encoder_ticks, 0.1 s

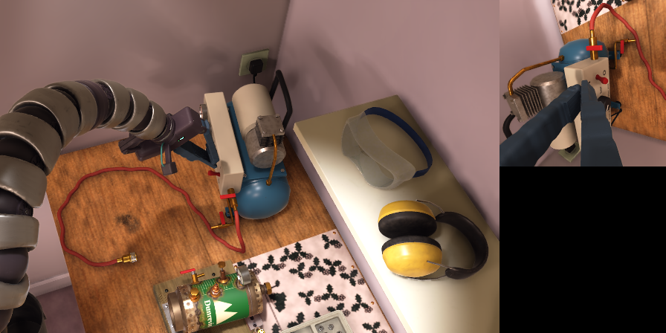R joints -13 19 -16 17 -33 13 3, 730 215 280, 58 -27 -77, -70 31 -64, 0. Torso joints 429. Camera 178 -376 1443, 43 37 -82, 76 -63 12
1896,2265,1862,2245,1670,2193,2079,0,429

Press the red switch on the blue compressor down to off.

1905,2271,1850,2242,1667,2195,2105,0,429
